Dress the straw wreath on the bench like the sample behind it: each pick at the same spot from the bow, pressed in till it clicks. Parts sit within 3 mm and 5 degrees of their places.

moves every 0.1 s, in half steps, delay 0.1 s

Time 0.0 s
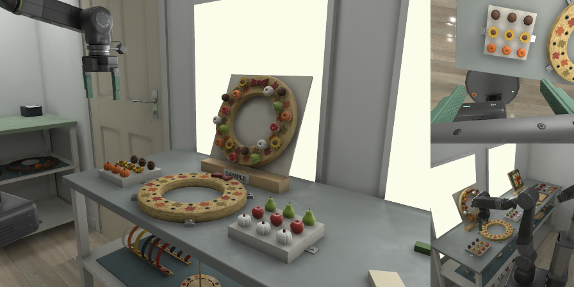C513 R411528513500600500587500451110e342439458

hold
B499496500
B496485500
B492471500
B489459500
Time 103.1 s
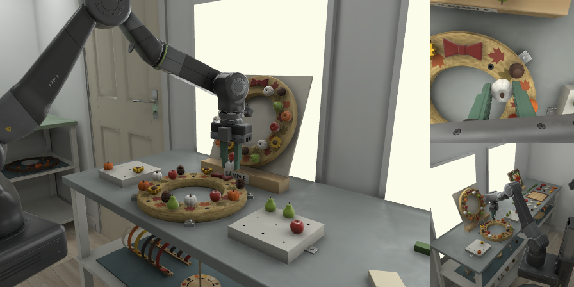C513 R510575480500600500584500445029e435468456

R493518513
R496506502
hold
R498498500
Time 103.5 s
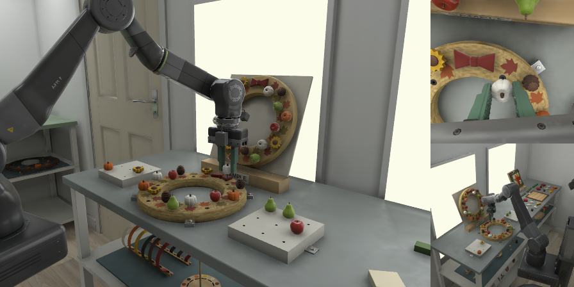C513 R509579485500600500584500445029e436470459

R498498500
R498508498
R498520496
R498528496
R496530498
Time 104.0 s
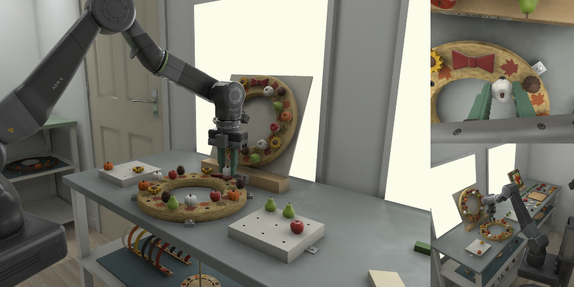C513 R509582485500600500584500445029e436471459

R496532498
R498530500
R498518500
R498512500
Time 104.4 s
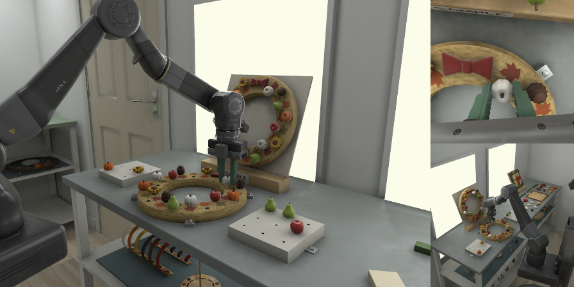C513 R509588485500600500584500445029e439473461

R498504500
R498494500
hold
R498492498
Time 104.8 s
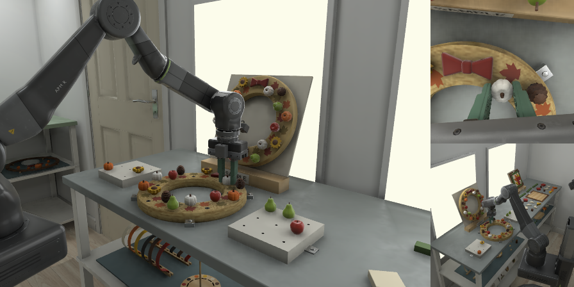C513 R509588485500600500584500445029e439474461

hold
hold
R498492500500500500511
hold
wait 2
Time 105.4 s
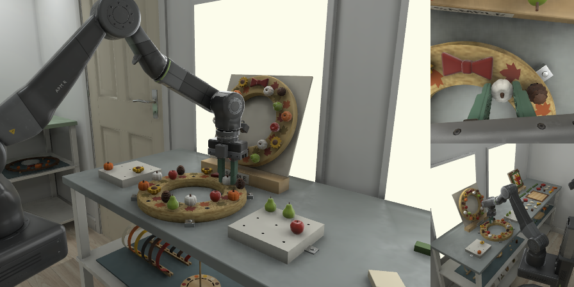C513 R509588485500600500584500445037e439473461

R496498498
hold
R498488498
R498464500
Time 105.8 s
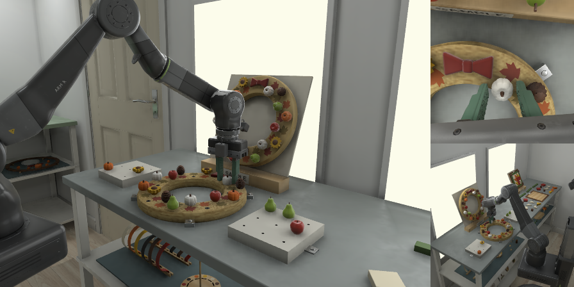C513 R509587485500600500584500445040e438473461

R503452490
R513458471500502500500
R529470447500504500500
R544484428500506500500
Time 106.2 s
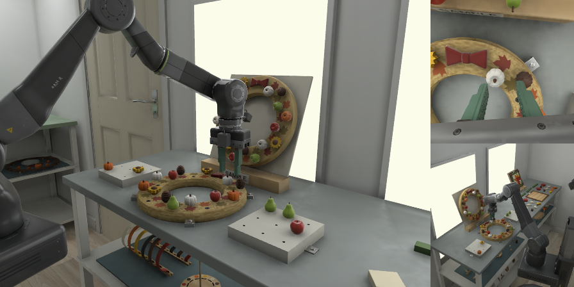C513 R511579481500600500583500444040e437470458

R549494417
R551498415500504498500
R551498415500504498500
R551498415498504500500
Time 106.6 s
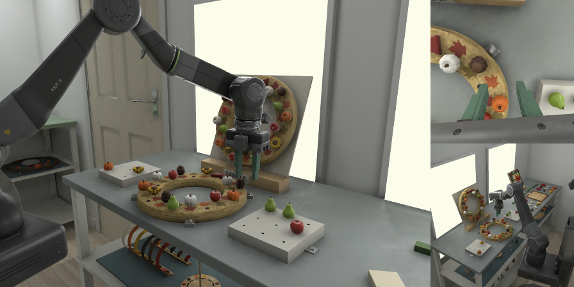C513 R522577463500600500581500442040e442471449

R551500415498504500500
R551498415500504500500
R549498415500504498500
R547498420500504498500
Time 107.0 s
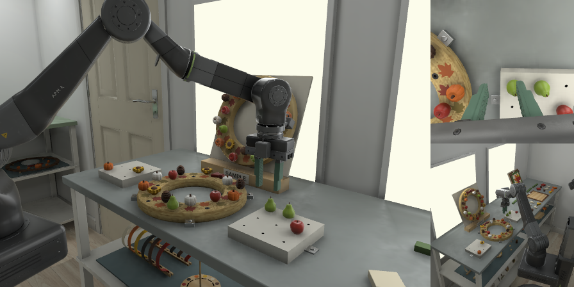C513 R534577444500600500579500439040e450477441

R540500434
R530504451
R515504471
R505500488
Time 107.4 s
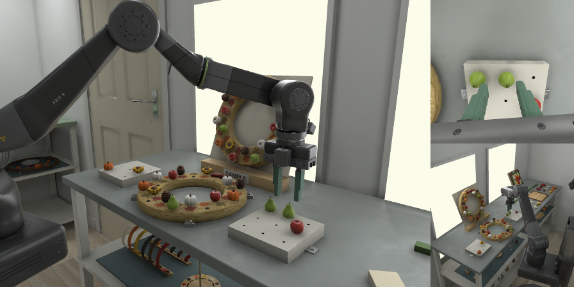C513 R543578431500600500579500438040e457482434

hold
hold
hold
R498516498
R498534498
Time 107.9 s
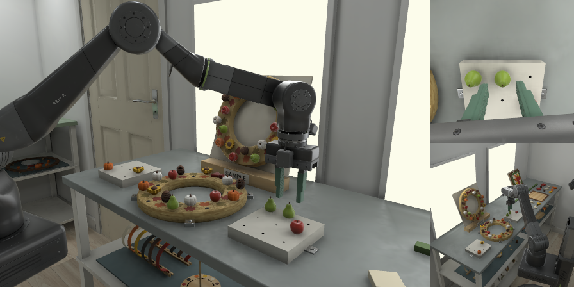C513 R543579430500600500579500438040e457483433

R498542498
R498538498
R496526498
R498512500
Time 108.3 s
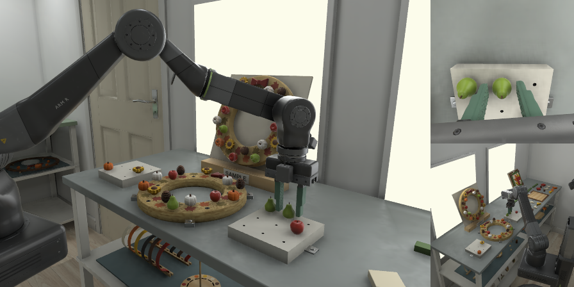C513 R543588430500600500579500438040e460487433

hold
hold
R496498498500500500476
hold
hold
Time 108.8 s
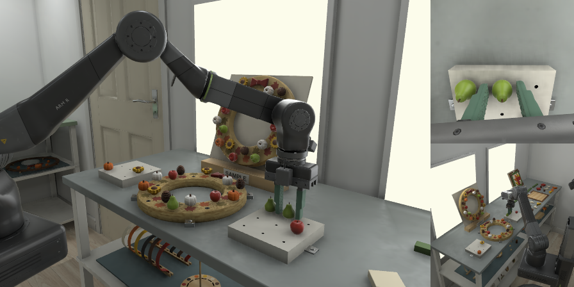C513 R543589430500600500579500438040e460487433

hold
R498498500
hold
R498494500500500500490
R498474500
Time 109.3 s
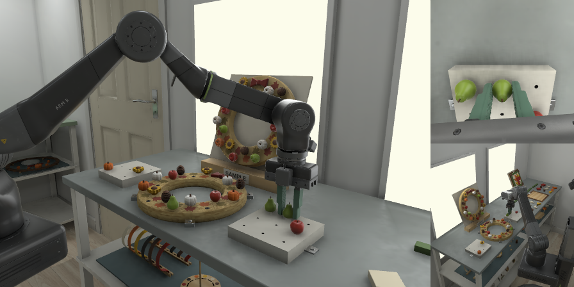C513 R543589430500600500579500438027e460488433

R496450500
R491430507
R481426518
R460444542
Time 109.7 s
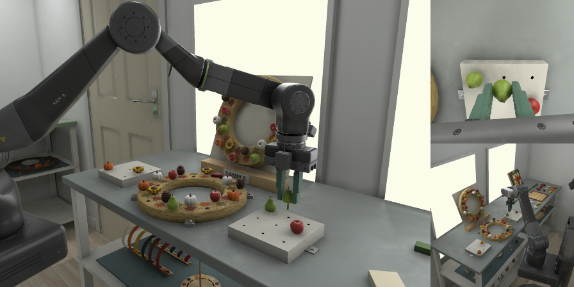C513 R542578431500600500579500438027e457483433

R438468566
R427484579
R425494581
R423498581
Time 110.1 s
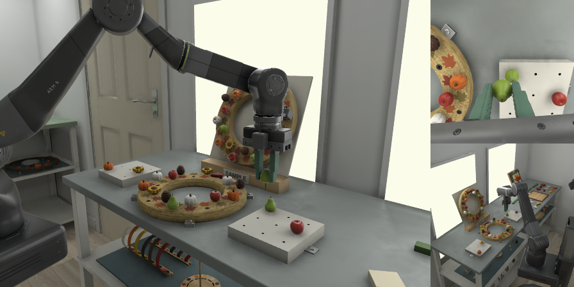C513 R529571446500600500579499438027e447472439

R425500581
R429508577
R436520568
R456532546
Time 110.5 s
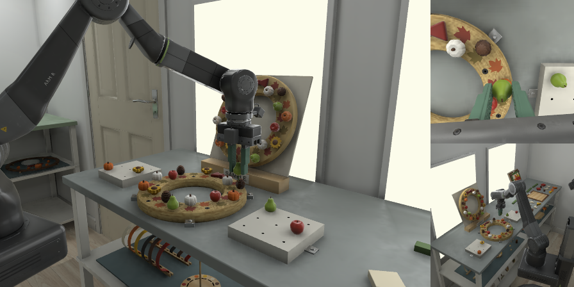C513 R513573463500600500579500438027e437466447

R478536522
R491524507
R496506500
hold
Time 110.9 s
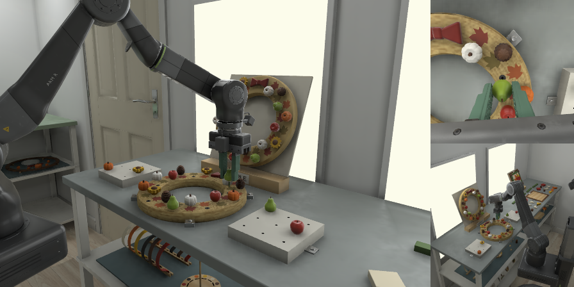C513 R509579468500600500579500438027e436466451

hold
R498510498
R496522496
R496528496
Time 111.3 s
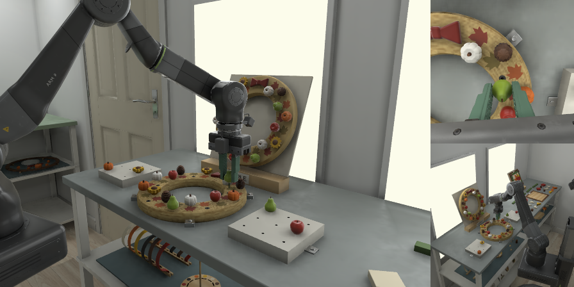C513 R509581468500600500579500438027e436467451

R498530498
R498532500
R498528500
R498520500
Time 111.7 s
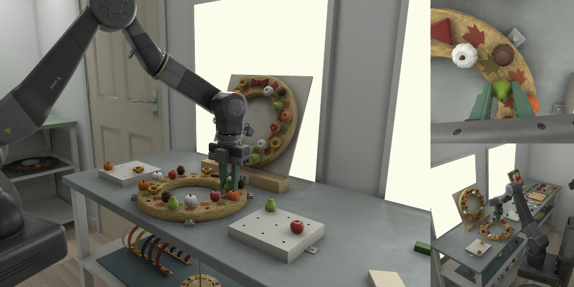C513 R509588468500600500579500438027e439469452

hold
R498504498
R498494498
hold
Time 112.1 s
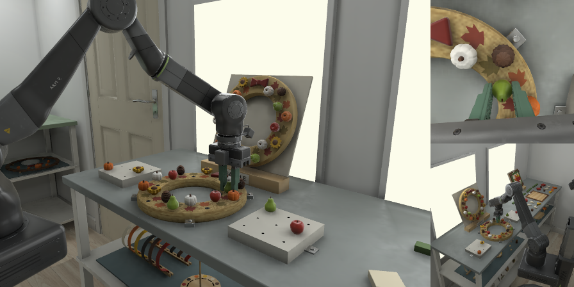C513 R509588468500600500579500438027e440470452

R496492498
hold
hold
R498492498500500500513
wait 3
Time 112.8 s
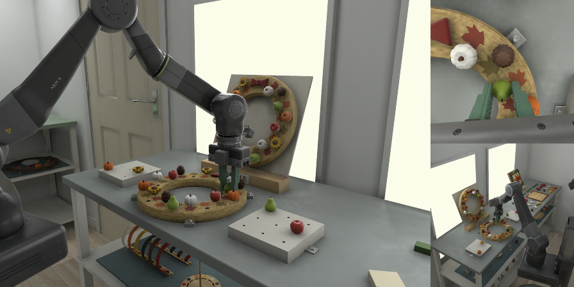C513 R509588468500600500579500438027e439470452

hold
hold
R496488500
R496464500
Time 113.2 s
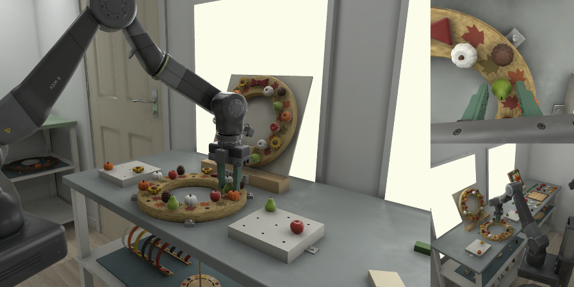C513 R509588467500600500579500438040e439470452

R503452492
R516456478
R532472459
R547486442
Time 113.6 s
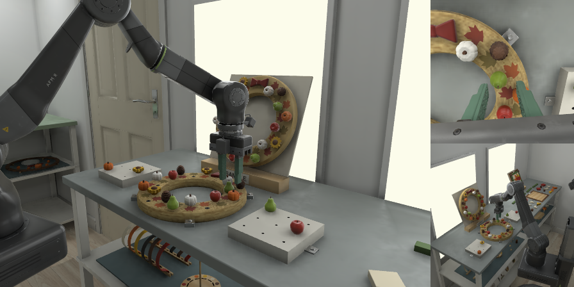C513 R511579466500600500579500438040e437467449

R554494433
R556496431
R554498433
R551500437
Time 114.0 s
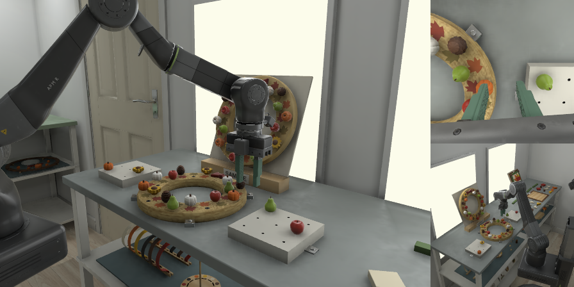C513 R522578452500600500579500438040e444470443

R544500448
R531502461
R518504476
R505500490
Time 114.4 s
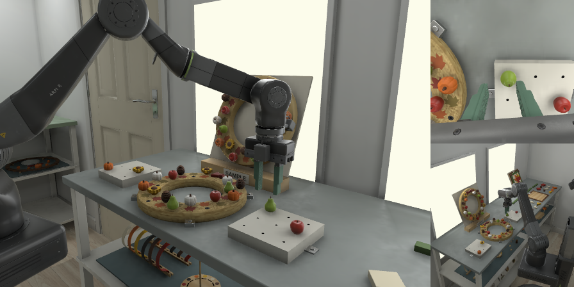C513 R532578440500600500579500438040e450476438

hold
hold
hold
R500516500
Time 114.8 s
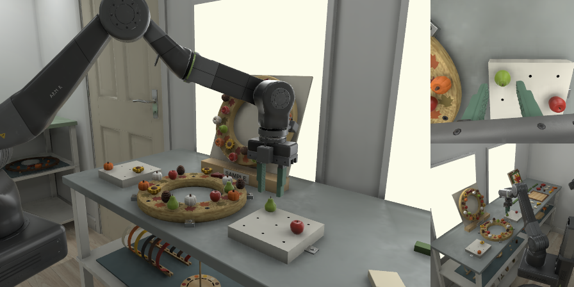C513 R533579439500600500579500438040e451476437

R500534500
R498542500
R498538498
R498526498
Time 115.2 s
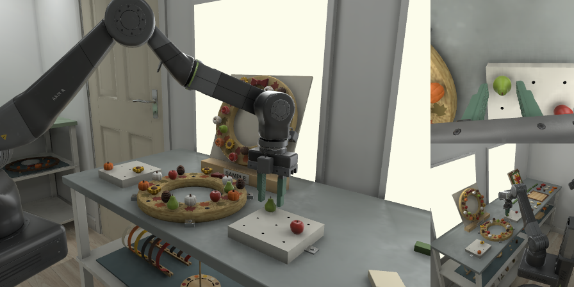C513 R534586439500600500579500438040e453479438

R498512498
R498502500
hold
R498498500500500500476
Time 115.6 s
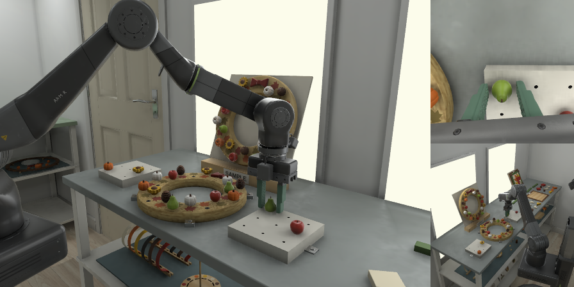C513 R534589439500600500579500438040e455481438

hold
hold
hold
hold
hold
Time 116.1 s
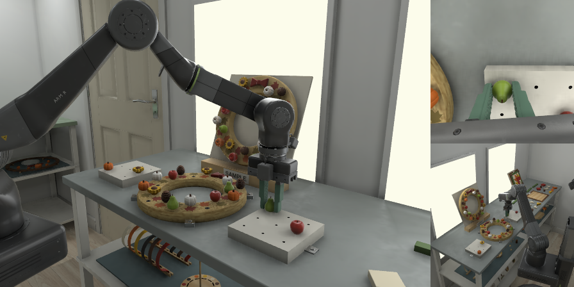C513 R534589439500600500579500438027e455481438

R498494500500500498490
R498472500
R494450501
R482438506
R465438517
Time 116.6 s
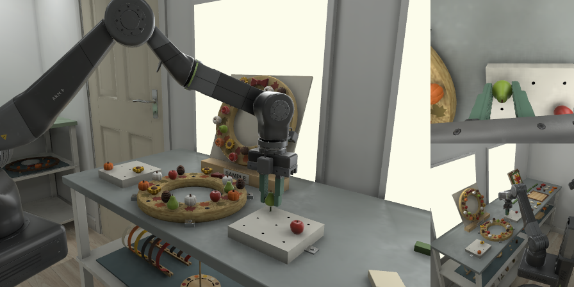C513 R533584439501600500579499438027e453478438

R439456534
R416476548
R406490553
R404496553
